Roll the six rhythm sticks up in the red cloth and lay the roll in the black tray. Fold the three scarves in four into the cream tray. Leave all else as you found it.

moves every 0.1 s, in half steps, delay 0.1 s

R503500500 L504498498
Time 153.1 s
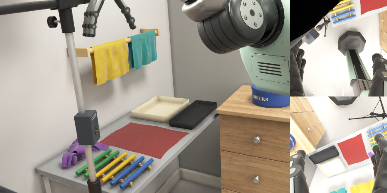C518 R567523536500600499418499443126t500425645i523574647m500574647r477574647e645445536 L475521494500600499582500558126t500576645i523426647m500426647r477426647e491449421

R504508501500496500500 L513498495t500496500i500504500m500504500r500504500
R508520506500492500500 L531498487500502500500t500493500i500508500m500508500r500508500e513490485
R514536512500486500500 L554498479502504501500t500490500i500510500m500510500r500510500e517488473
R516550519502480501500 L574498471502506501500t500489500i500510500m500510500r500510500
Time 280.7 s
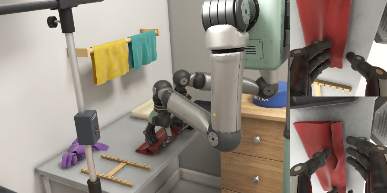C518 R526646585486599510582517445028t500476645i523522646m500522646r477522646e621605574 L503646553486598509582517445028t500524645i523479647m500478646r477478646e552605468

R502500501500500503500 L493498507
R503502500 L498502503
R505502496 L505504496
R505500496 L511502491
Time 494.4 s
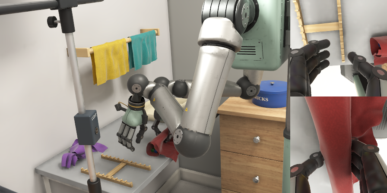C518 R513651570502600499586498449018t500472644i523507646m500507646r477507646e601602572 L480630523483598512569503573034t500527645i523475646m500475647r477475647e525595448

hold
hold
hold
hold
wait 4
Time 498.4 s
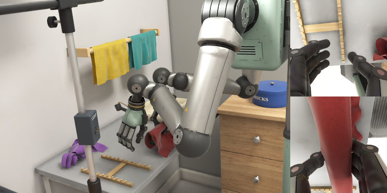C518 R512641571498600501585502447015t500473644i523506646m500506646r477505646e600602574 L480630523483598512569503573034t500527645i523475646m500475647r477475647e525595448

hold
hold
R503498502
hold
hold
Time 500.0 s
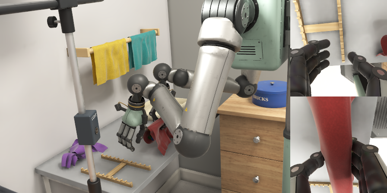C518 R510636573494600504585507448015t500473644i523506646m500506646r477505646e600602576 L480630523483598512569503573034t500527645i523475646m500475647r477475647e525595448

R496462527506500509500
R500470542
R506474558502500504500
R509480570500502503500i500492497
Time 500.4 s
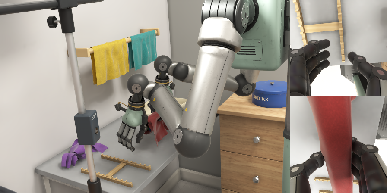C518 R509628583489599507584513448015t500473644i523506646m500506646r477505646e600602580 L480630523483598512569503573034t500527645i523475646m500475647r477475647e525595448

R513488575
R514490574
R513490575e494500491
R514490574e487500484
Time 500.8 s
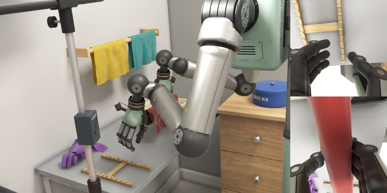C518 R511626598488599507584513447015t500473644i523505646m500506646r477505646e600602581 L480630523483598512569503573034t500527645i523475646m500475647r477475647e525595448

R514492574501502498500e486498492
R514492574e482494497
R515494576e480494501
R516496575500500500500e478492504
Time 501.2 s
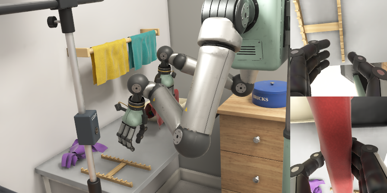C518 R514624616489599507584513447015t500473644i523505646m500506646r477505646e596601578 L480630523483598512569503573034t500527645i523475646m500475647r477475647e525595447

R517498576498500499500e476492510
R517500573500500497500e474490513
R517502573500500497500e473488520
R517502576500500497500e471486524
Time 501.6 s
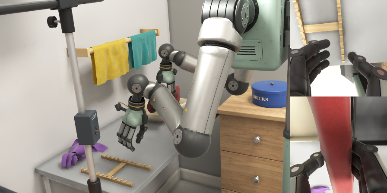C518 R517625631491599506584511447015t500473644i523505646m500506646r477505646e592600579 L480630523483598511569503573034t500527645i523475646m500475647r477475647e525595447

R517502573500500497500e474486530
R518506569500500497500e477484533
R518510564498500496500e477482533
R517518549498500496500e482486529
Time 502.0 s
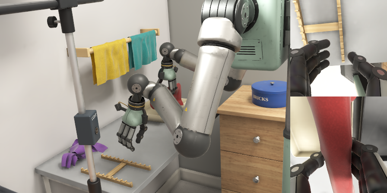C518 R521626647493600504584508447015t500473644i523505646m500506646r477505646e586596585 L480630523483598511569504573034t500527645i523475646m500475647r477475647e525595447

R516524533498500496500e490490525
R522526518496500495500e498496516
R528524505497500493500e505502506
R532518493
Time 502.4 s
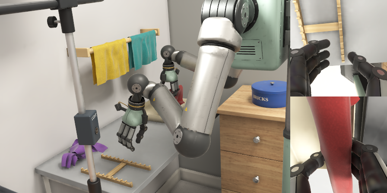C518 R526633653498600501584503446015t500473644i523505646m500505646r477505646e584595589 L480630523483598511569504573034t500527645i523475646m500475647r477475647e525595447

R533512484500500497500
R534508480498502499500
R532508479497502498500
R529508479498500496500
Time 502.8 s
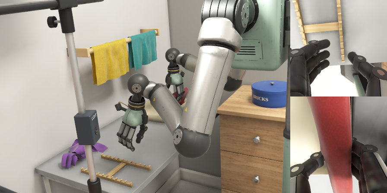C518 R532635650499600500584501446015t500473644i523505646m500505646r477505646e587597586 L480630523483598511569504573034t500527645i523475646m500475647r477475647e525595447

R528510481
R527510482500500497500
R526510484498500496500
R526510484
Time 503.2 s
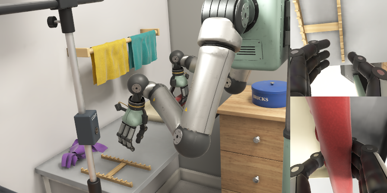C518 R538638645502600499584498446015t500473644i523505646m500505646r477505646e591599580 L480630523483598511569504573034t500527645i523475646m500475647r477475647e525595447

R525510486498500499500
R518508488498500499500
R514506490
R509502494498500499500
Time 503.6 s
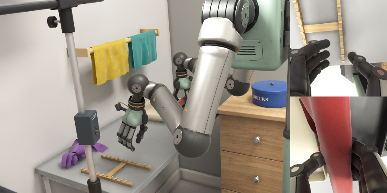C518 R542640643503600498584497446015t500473644i523505646m500505646r477505646e592600577 L480630523483598511569504573034t500527645i523475646m500475647r477475647e525595447

hold
hold
hold
hold
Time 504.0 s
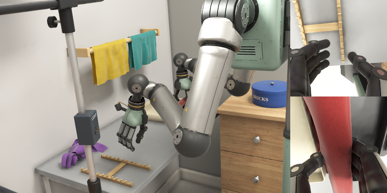C518 R543641642503600497584496446015t500473644i523505646m500505646r477505646e593600577 L480630523483598511569504573034t500527645i523475646m500475647r477475647e525595447

hold
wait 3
R505498496
R509502494502500501500
R517504490
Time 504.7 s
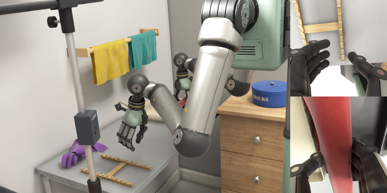C518 R543641642503600497584496446015t500473644i523505646m500505646r477505646e593600576 L480630523483598511569504573034t500527645i523475646m500475647r477475647e525595447

R521506488
R522508486
R522508486502500501500
R520508485
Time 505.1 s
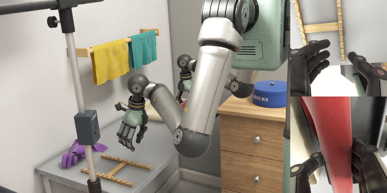C518 R548643639503600498584497446015t500473644i523505646m500505646r477505646e597602572 L480630523483598511569504573034t500527645i523475646m500475647r477475647e525595447

R519506487500500503500e522506486
R518506488e525506488
R519506491e523504492
R517506490502500501500e520504492
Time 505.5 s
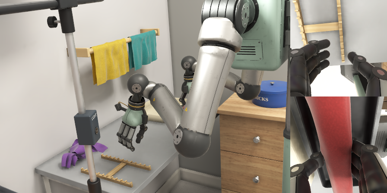C518 R551645637501600499584498446015t500473644i523505646m500505646r477505646e601603569 L480630523483598511569504573034t500527645i523475646m500475647r477475647e525595447

R517506490e520504489
R514504490e517504490
R514504490e512502489
R513504492
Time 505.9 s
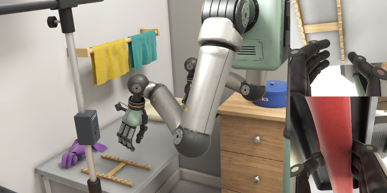C518 R554646635501600499584499446015t500473644i523505646m500505646r477505646e606604566 L480630523483598511569504573034t500527645i523475646m500475647r477475647e525595448

R511502495500500503500
R507500497
R502498497500500500500
hold
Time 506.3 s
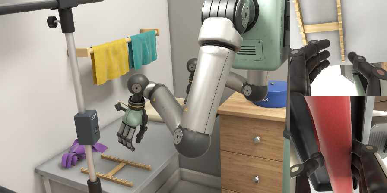C518 R555647634500600499584500446015t500473644i523505646m500505646r477505646e606604565 L480630523483598511569504573034t500527645i523475646m500475647r477475647e525595448

hold
R502498501
hold
hold
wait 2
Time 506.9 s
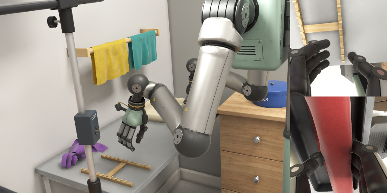C518 R555647634500600499584499446015t500473644i523505646m500505646r477505646e606604565 L480630523483598511569504573034t500527645i523475646m500475647r477475647e525595448

hold
hold
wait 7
R501500498
R501502498
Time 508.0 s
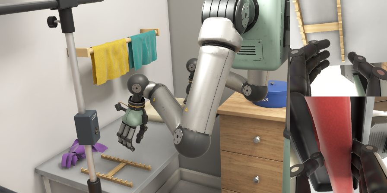C518 R555647634500600499584499446015t500473644i523505646m500505646r477505646e606604565 L480630523483598511569504573034t500527645i523475646m500475647r477475647e525595448

R503502500500502500500
R503502500
R503502500
R500502500502502501500
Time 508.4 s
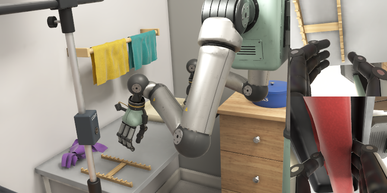C518 R555648634500600499584499445015t500473644i523505646m500505646r477505646e607604565 L480630523483598511569504573034t500527645i523475646m500475647r477475647e525595448

R500502500
R503502500
R503498500
hold
